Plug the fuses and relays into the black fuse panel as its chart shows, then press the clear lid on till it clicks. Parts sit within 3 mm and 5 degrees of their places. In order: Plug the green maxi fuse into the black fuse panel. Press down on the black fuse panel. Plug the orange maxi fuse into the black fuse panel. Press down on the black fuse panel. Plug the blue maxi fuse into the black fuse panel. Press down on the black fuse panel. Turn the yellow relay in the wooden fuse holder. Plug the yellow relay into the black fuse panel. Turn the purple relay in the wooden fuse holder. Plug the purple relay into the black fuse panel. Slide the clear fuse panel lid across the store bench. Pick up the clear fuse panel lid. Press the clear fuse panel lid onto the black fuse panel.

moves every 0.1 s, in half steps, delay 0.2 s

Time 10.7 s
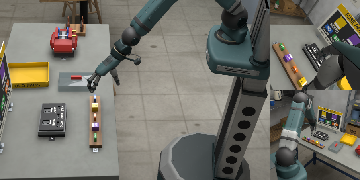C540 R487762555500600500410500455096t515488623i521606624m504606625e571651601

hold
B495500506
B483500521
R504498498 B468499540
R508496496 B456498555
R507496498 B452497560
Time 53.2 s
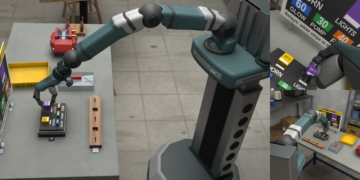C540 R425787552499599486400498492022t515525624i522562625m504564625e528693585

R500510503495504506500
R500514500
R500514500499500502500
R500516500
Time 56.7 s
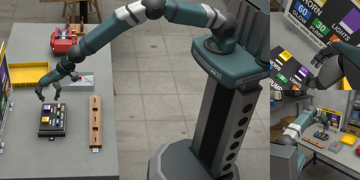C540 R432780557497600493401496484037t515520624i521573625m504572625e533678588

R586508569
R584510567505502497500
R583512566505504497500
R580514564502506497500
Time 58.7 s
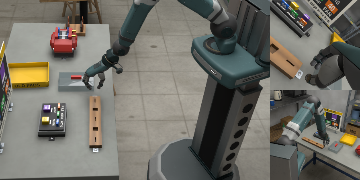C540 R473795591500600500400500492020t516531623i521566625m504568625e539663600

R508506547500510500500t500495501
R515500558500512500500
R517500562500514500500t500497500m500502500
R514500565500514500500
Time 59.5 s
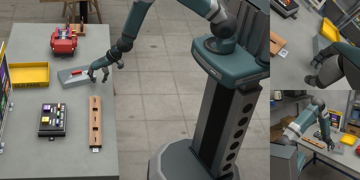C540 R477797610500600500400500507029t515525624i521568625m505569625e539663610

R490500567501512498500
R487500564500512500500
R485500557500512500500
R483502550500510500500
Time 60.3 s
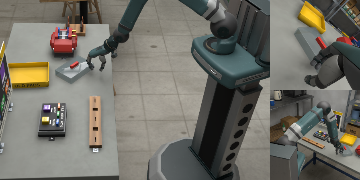C540 R471797634500600500403500523028t515525624i521568625m504569625e539666622

R479502532m499500500
R482498526500504500500
R496486515
R505472504m499503501
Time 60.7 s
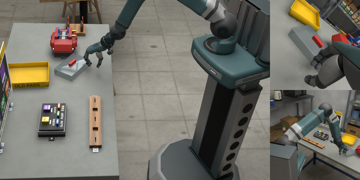C540 R467797641500600500403500526027t515525624i521568625m504566624e538668625

R498452496m500502501
R481442492496502502500
R459458490493506502500
R442482487489510504500
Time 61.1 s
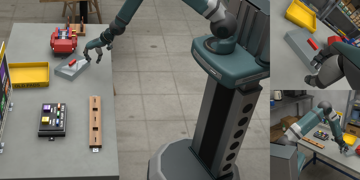C540 R467790641500600500404500527028t515525624i521568625m504569625e541664625

R433496485489510504500
R433500482489510504500
R434500483488510506500
R436502484489512507500
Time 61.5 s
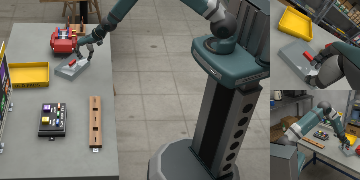C540 R455786638497600493406500533028t515525624i521568625m504569626e540665623

R444502486491510505500
R458500489492508504500
R477498494
hold
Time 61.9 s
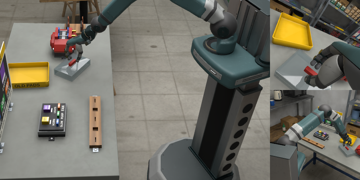C540 R443786634494599486408500540028t515525624i521568625m504569626e535672622

hold
hold
R500506510502500501500
R501514521
R501524524503500500500
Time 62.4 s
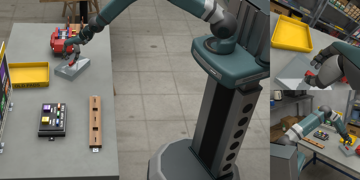C540 R441786634493599484409500541028t515525624i521568625m504569626e534673621

R502528520
R501528511
R501524506
R502516501
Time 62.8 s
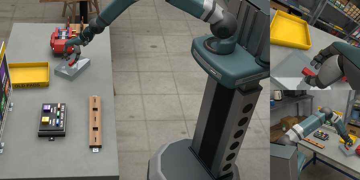C540 R441790638493599486409499541028t515525624i521568625m504569626e533677623

hold
hold
Rt500505500i500494500m500493500
Rt500503500i500496500m500498500
Rt500507499i500495499m500497499
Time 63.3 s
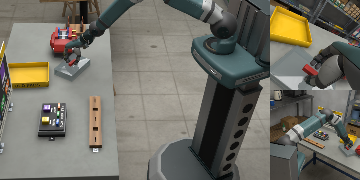C540 R441794639493599486409499541028t515525624i521568626m504569626e532679624

Rt501514496i500491497m500495498
Rt501518495i499489497m500493498
Rt500495501i500498501m500496500
Ri500504501m500497501
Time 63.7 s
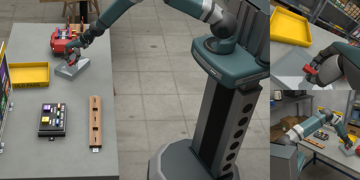C540 R441794639493599486409499541012t516535623i521561624m504563624e532679624

Rt500501500i500500499m500501501
R500500500500500500500t501512497i500494498m500498499
Rt501519495i499489497m500496498
R500500500
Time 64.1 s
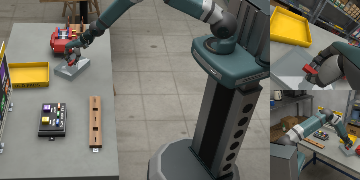C540 R441794639493599486409499541015t516530624i521562625m504560625e532679624

Ri500490496m500495498
R500498500t501514495i500489496
R500482500
R500462500t501515495m501495498
R500444500
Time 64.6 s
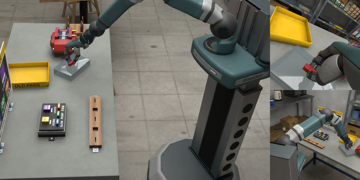C540 R441794639493599486409499541009t516535623i521560624m504559624e532678624

R501436498
R499432492
R498434480500496500500
R495450452502492501500
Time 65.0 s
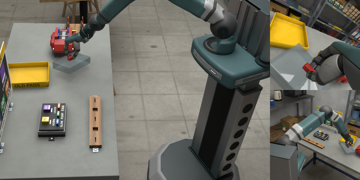C540 R441782638492599486409499541009t517536624i521560625m504559625e536670622

R494468421502486501500
R493486400502484501500
R492496388499482502500
R492500386499480502500
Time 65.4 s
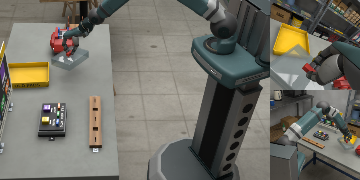C540 R440774630492599486407498536009t516535624i521560625m504559624e538665618

R491500383500480503500
R491500383500480503500
R491502383499480502500
R491502383500480500500
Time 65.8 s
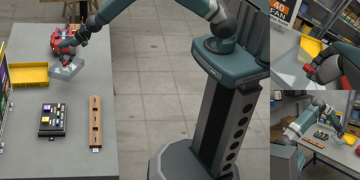C540 R439773607493599486403497523009t516535624i521560625m504559624e538665609

R491500383499480502500
R493500384499482502500m500497499
R493500384500482503500
R491500383500482503500
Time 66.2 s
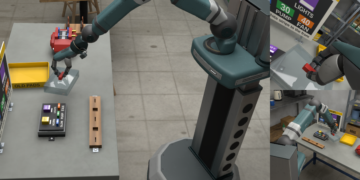C540 R437774583494599485401496509009t516535624i521560625m504559624e536667599

R491500383500482503500
R493502387499484502500
R494506395499484502500
R497516423499488502500
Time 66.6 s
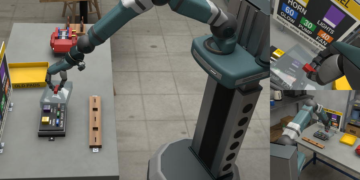C540 R435774560495599484400494496009t516536624i521560625m504559625e535672589

R498522455
R499516482499498502500
hold
R501500498
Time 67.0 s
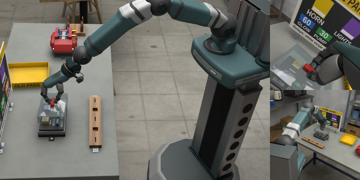C540 R434778544496599484401494488009t516536624i521560625m504559625e534679582

hold
hold
R500502503500498503500
R502506507502496504500
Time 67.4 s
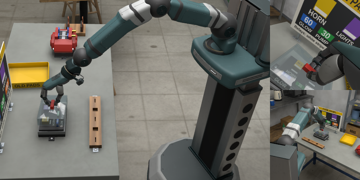C540 R434778543495599483401493488009t516536624i521560625m504559625e534679582

R501508508502496507500
R501510508502496507500
R502516504
R502520501
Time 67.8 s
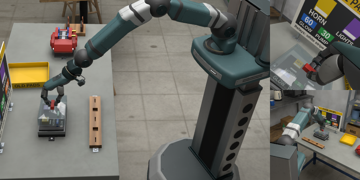C540 R434779544492598485402490486009t516536624i521560625m504559625e534679582

R497516498
R494510495
R494506495500500497500
R497508495502500494500
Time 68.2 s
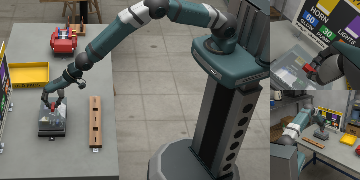C540 R434783544491598485402489485009t516536624i521560625m504559625e533681582

R497510495503500493500
R498510496502500494500
hold
R500502500
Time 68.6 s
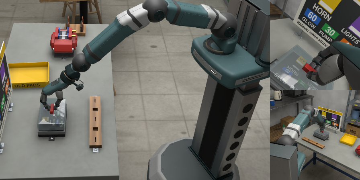C540 R433785543496599486401494484009t516536624i521560625m504559625e532685581

hold
hold
R500510500t502519493i499486495m500495499
R501518498501498498500t503530486i499479491m500491497
R503528500t504533483i499477489m500490496
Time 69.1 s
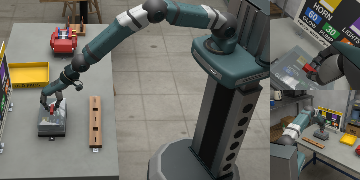C540 R433785543496599486401494484008t516536624i521559625m504559625e532685581

R503538500t504534483i498476489
R504546501i497477490m501489495
R504552501
R504552501
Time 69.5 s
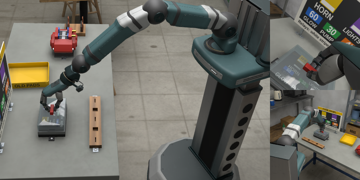C540 R433786543495599486402493484007t516537623i521559625m504558624e531687581

R504548498
R504536498
R501520498
R500504497
